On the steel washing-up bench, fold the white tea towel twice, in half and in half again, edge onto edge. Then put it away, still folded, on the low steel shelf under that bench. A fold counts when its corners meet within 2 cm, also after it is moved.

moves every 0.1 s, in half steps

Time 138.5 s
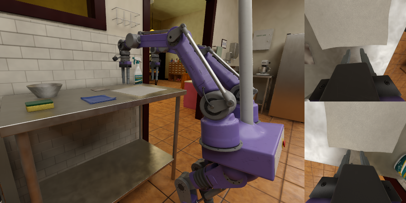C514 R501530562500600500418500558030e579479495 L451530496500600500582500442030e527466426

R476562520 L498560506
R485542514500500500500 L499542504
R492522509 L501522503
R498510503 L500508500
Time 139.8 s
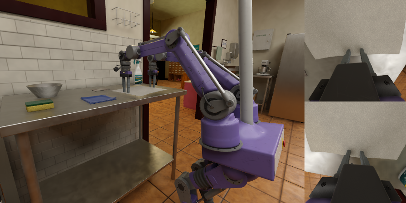C514 R497545566500600500418500557030e575486498 L451545500500600500582500443030e526469428

R500518500 L501518498
R500512500 L500512500
hold
hold
R498510503500500500490 L499510504500500500490
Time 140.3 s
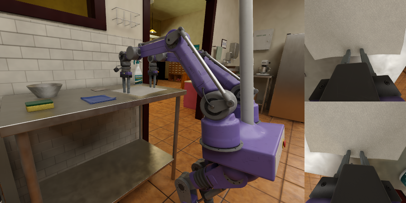C514 R498545566500600500418500557030e576485498 L451546499500600500582500443030e525469428

R499506504500500500490 L499506504500500500490
R500506507500500500490 L501506506500500500490
R500506507499500502490 L501506506500500500490
R501506506499500502490 L501506506501500498490
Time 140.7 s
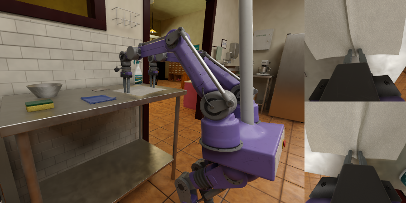C514 R498545566500600500418500557020e576486498 L451545500500600500582500443020e526469429

R501506506500500500490 L501506506501500498490
R501506506500500500495 L499506504500500500493
R501502506500500500495 L501502503502500501495
R502484504504502505500 L501484503504500505500
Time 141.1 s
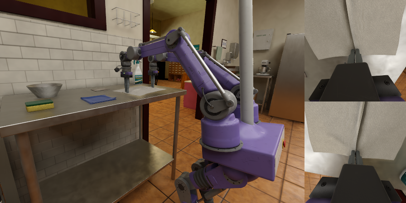C514 R498545567500600500418500557002e576486499 L452545500500600500582500443002e526469428

R502460501508502510500 L499460502506500509500
R504442498510502514500 L500444500510502514500
R505436496513504516500 L496438502513504516500
R507432497517506521500 L490432508515506520500
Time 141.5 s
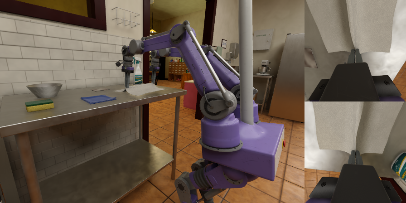C514 R499534567490599507420488558002e582476494 L451535501490599507581512442002e531463424

R507430497517508524500 L485428511517508524500
R509430497519510525500 L484430513521510526500
R508434496520512524500 L484434513522512525500
R508438496520512524500 L481436514520512524500
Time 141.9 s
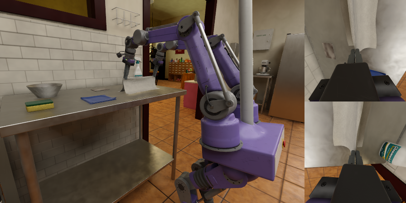C514 R500519566474594522428465561002e594462483 L448519504474594523572535440002e538457417

R508442496520512524500 L480442515520512524500
R508448496520512521500 L481448516518512523500
R508456496519510518500 L484456513518510520500
R504476498512506511500 L490476508
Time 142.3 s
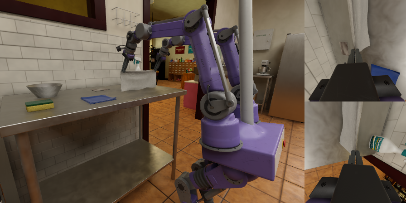C514 R502508565462584538441446560002e605455473 L444508507462584538559554440002e543454412

hold
L499502502502500501500
hold
hold
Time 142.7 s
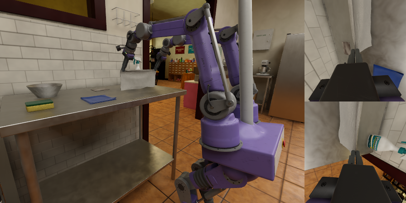C514 R502507565461583540442444559002e606454472 L444507508461583540558556441002e544454411

hold
hold
hold
hold
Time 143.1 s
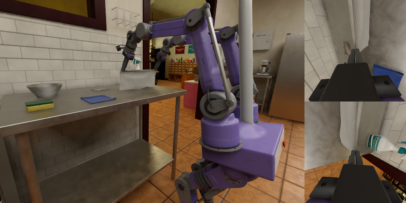C514 R502507565461583540442444559002e606454473 L444507508461583540558556441002e544454411

hold
hold
hold
hold
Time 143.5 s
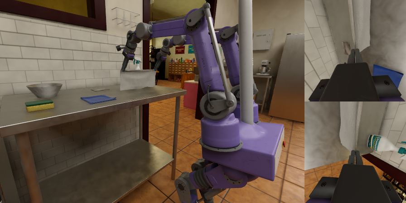C514 R502507565461583540442444559002e606454473 L444507507461583540558556441002e544454411

hold
hold
hold
hold
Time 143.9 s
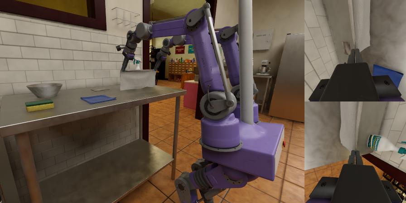C514 R502507565461583540442444559002e606454473 L444507507461583540558556441002e544454411

R502498501
hold
hold
hold
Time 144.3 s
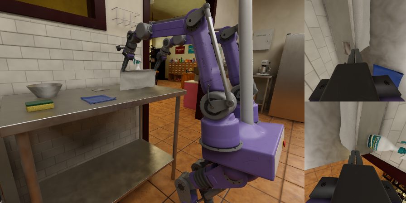C514 R502507565461583540442444559002e606454473 L444507508461583540558556441002e544454411

hold
hold
R516520484505500503500 L514520483502500504500
R533540467507500507500 L531540466507500507500
R549544451509500511500 L547542450512500511500
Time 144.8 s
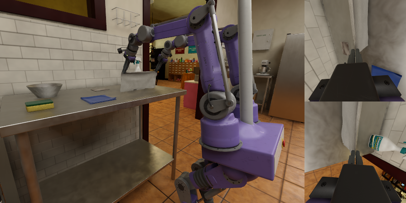C514 R505511562459581542443441558002e611452468 L447511504459581542557559442002e548452406

R556542444514500512500 L554542443513500514500
R557546442515500513500 L557546442514500515500
R556552444516500516500 L554552443514500515500
R554558447516500516500 L552558446514500515500
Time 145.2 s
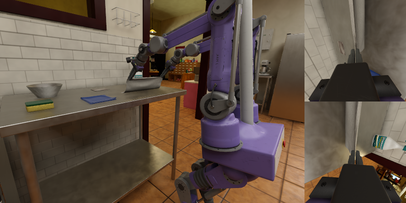C514 R518522549450570550451429550002e627448455 L459522492451571551549571450002e563448392

R551562450516500516500 L550562449516500516500
R546564454514500515500 L546564451516500516500
R544564455515502513500 L542564454514500515500
R542556456514502512500 L540556457513498514500
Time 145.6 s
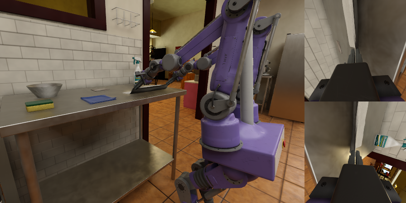C514 R528535538443557559460418541002e635449449 L470536481443557559540582459002e571449386

R543544459510500510500 L541544458510498510500
R540528464507500507500 L539526461505500506500
R532514468505500503512 L530512467502500504512
R518504481 L516506480502500501500
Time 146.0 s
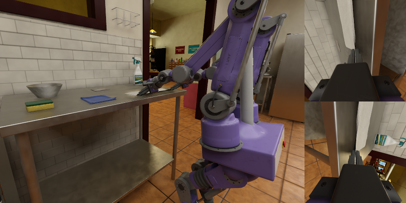C514 R536542530439550562465413535002e639449447 L478542473439550562535586464002e576449382

hold
hold
R500504500498500499500
hold
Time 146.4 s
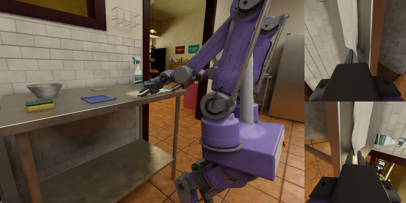C514 R537542529439549562465413535013e640449446 L479542472439549562535587465013e577449381

hold
R514502487498500499508 L512500489498500499507
R524496475497500498516 L524496475497500498516
R532482468491500492500 L532480468493500493500
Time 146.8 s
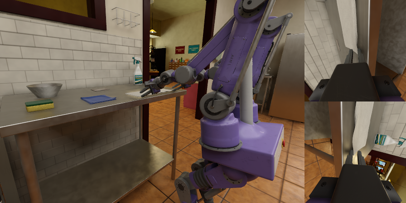C514 R539542528439549562465413535014e645450443 L480542471439550562535587464014e581450378

R528466471485502487521 L529466472487500486519
R511448481478504482500 L520454485486498481500
R490436493471508482507 L511450505492494477507
R462450498465524495500 L512468528511484474500
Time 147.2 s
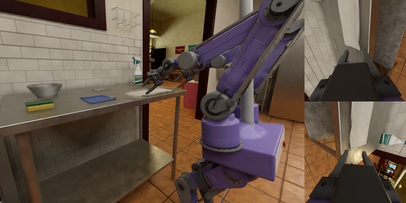C514 R542531523448566554457425550045e656454436 L486532466446562556547578459044e591455368

R436472497464540509504 L521490544531472470505
R426484498467548516500 L526500550539466469500
R425490496467550519505 L528502551541466470504
R425494496469550520500 L528500551542466468500
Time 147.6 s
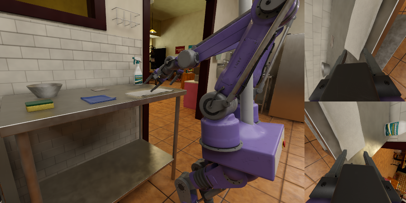C514 R527526522459575552486439578054e644450450 L491531477446560559570571492053e584454365

R425496496469550520505 L528500551542466468505
R425498496468550522500 L528502551540466467500
R425500496466548520500 L528502551541466465500
R427504496465548519500 L526504550541466465500
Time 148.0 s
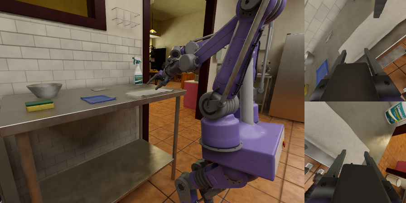C514 R511526521466581547526460588059e627449459 L497531488444554563582549531058e574452366

R427508496465548519500 L526508550540466467500
R427516496466548518500 L528510551542466468500
R429522497466546518500 L526512550539466469500
R441522498473536515500 L521512539533472474500
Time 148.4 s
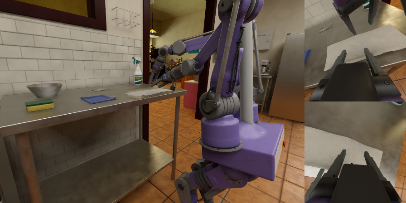C514 R495529520470588536560488579059e610451465 L503533499440549563577516561058e563449376

R458518498480526511500 L515510527523480482500
R477510498488516506500 L510506517514490487500
R488504499495508504500 L504504508507494493500
hold
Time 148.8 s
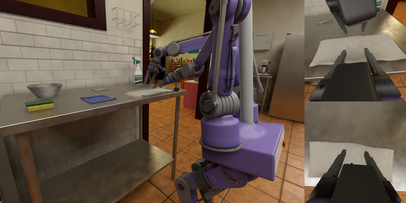C514 R488532520470590532571499570059e604454467 L505535503438547563571500570058e560449382

R498500499499500502500
R500500500
hold
R500504500 L500502500
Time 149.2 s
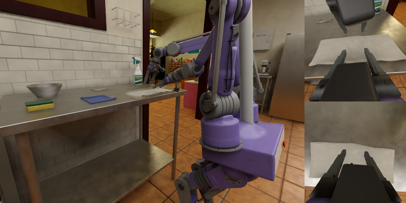C514 R488532520469590531571500570059e604454467 L505535503438547563571500570058e560449382

R492524502 L497514498
R485546504 L492524497
R485550504 L490528498
R491540503 L494528498
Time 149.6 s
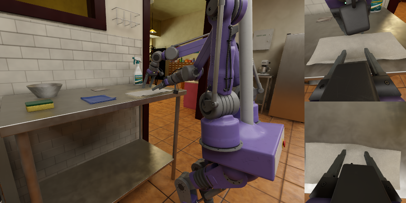C514 R486540521469590531571500570059e600455468 L503539503438547563571500570058e559449386

R496530502 L498526499
R500522500 L500522500
R500514500 L500514500
R500506500500500500486 L500506500500500500487
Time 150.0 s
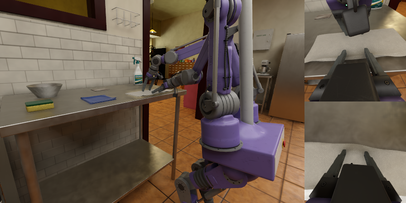C514 R485544521469590531571500570059e598456469 L503544502438547563571500570058e558449391

R501504498 L500504500
R501504498498500499490 L501504498498500499490
R501504498498500499490 L502504497498500499490
R501504498500500500490 L502504497498500499490
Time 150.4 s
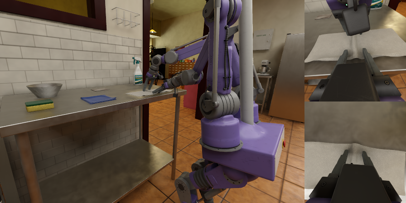C514 R486544521469590531571500570043e598456469 L504544502438546563571500570048e558449391

R502504497500500500490 L501504498499500497490
R502504497500500500490 L501504498499500497490
R501504498498500499490 L501504498498500499490
R501504498498500499490 L504504498498500499490
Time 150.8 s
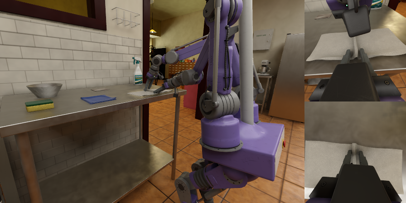C514 R486544520469590531571500570023e599456469 L504544502438547563571500570026e558449390

R501504498500500500490 L504504498500500500490
R502500497500500500492 L502502497500500500490
R500484500498500499493 L501488496498500499490
R497464501 L501470496498500499490
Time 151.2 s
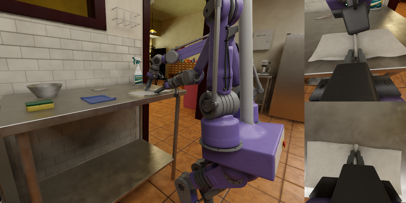C514 R486543520469590531571500570007e599455468 L504543501438546563572500570016e559449388

R495446497 L497452493498500499492
R492436490 L494440491500500500484
R487430484 L489432485
R483428479498500503500 L483426479499500502500
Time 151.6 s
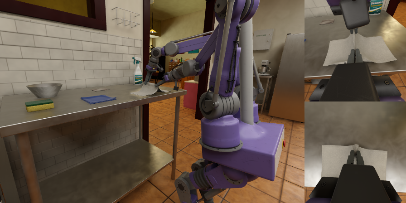C514 R485530518469590531571500570007e601454467 L503530499438547563572500570003e563450374

R480426469497500505500 L480424469497500505500
R479426461495500507500 L477426460495500507500
R474430450494500508500 L474430450494500508500
R473438445492500509500 L472436442492498512500
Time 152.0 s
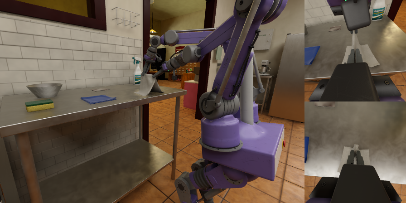C514 R480514509465590527571506570007e602454466 L498514490437547561572506569003e572454359

R473446437490500510500 L471446436490498510500
R472454432490500510500 L472454432490500510500
R473462430490500510500 L473462430492500512500
R474468429490500510500 L474468429492500512500
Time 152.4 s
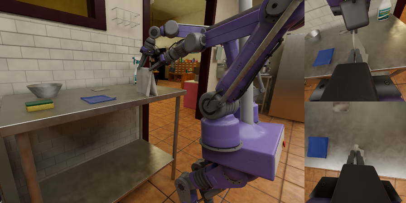C514 R474503495459589521571516569007e601454464 L492503476433546558571516569003e585461349

R476478432490500510500 L476478432490500510500
R481486440492500509500 L481486440492498509500
R488494465 L488492465
R495498489
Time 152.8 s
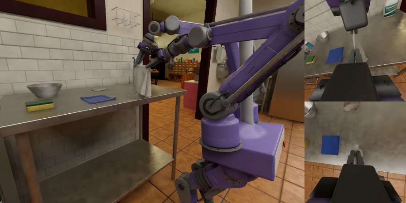C514 R470499482454587516570524568007e601454463 L489499464430545555569524568003e597466348

hold
hold
hold
hold
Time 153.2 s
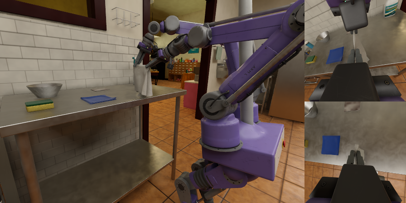C514 R470499482454587516569524568007e601454463 L488499464430546555569524568003e597466348

L498500499
hold
hold
hold
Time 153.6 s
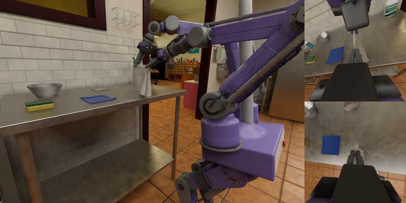C514 R470499482454587516569524568007e601454463 L488499464430546555569524568003e598466349

hold
hold
hold
hold
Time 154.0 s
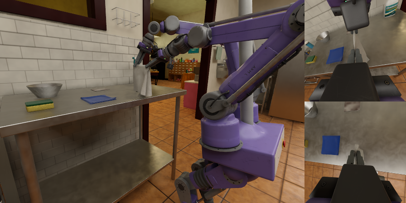C514 R470499482454587516569524568007e601454463 L488499464430546555569524568003e598466349

hold
hold
hold
hold
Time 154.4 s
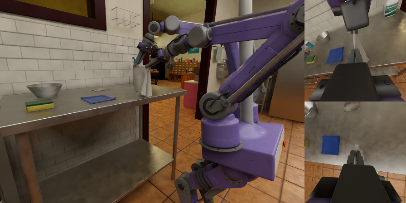C514 R470499482454587516569524568007e601454463 L488499464430546555569524568003e598466349

hold
hold
hold
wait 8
R516522516497500505500 L517524514495500504500
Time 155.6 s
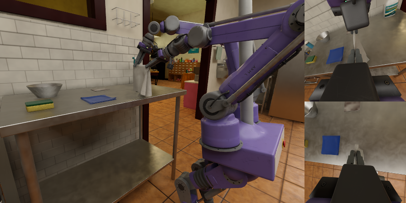C514 R470500483454587516569524568007e601454463 L489500464430546555569524568003e598466349

R533544533492500509500 L533546533490502508500
R549548546488500511500 L547548547489500512500
R556546556486500513500 L556544556486500513500
R558546560485500514500 L559542558485500514500
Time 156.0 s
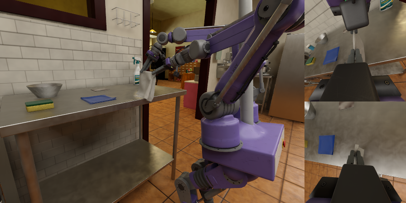C514 R481511493446584508566537565007e614450463 L499511475426544551567537565003e576462344

R561546559484500516500 L559546558484500516500
R559550558484500516500 L559550558483500517500
R554554555484500516500 L556554556481500516500
R551560550483500517500 L552562551481500516500
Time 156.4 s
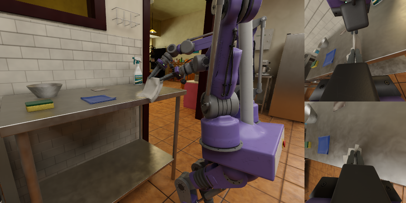C514 R493522506435576498561553559007e623449460 L512522487420539546560553560003e556453363

R549566546483500517500 L549568546481500516500
R542562541484500516500 L542564541483500515500
R537556538485500514500 L537558538484500513500
R535550534488500511500 L535552534488500511500
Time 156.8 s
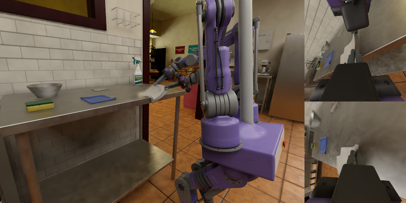C514 R503535515426567490553567552007e620449460 L521535496416535541553566553003e555449395

R534544531489500509500 L533544533489500509500
R532532532492500509500 L532530532489500509500
R530518531493500507509 L531518529491500506513
R519508518 L519508518495500504500
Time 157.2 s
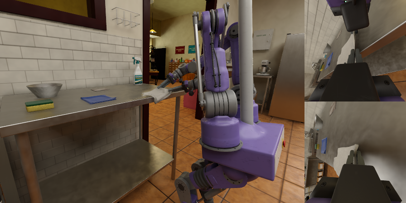C514 R509541522422561486549573548015e616450464 L528541502414532539549573548003e559452414

hold
R498500499500500500500 L498500499
R498500499
hold
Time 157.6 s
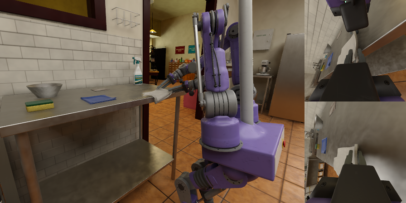C514 R509541521422561486549573548016e616450465 L528541503414532539549573548016e559452415

hold
R510496510500500500506 L515496493500500500506
R521492519500500500510 L531492483500500500512
R527488524501500498500 L541490472
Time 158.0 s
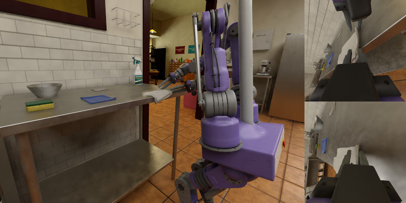C514 R512540524422561486549573548026e616450465 L533540500414532539549573548028e559452414

R530484523502500497504 L538490463498502499517
R526478518 L515490461488514492500
R523478509 L490492466477530487506
R516482499 L473496465470540484500
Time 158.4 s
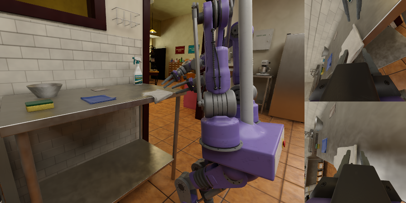C514 R518536528423562486550572548030e618450462 L534538492423543547560574530045e555449397

R513488495500500500506 L467500463467544484505
R516492487 L461502458466546489500
R522496479499504502506 L455504452467548494500
R533498462493512503500 L455506452477546501500
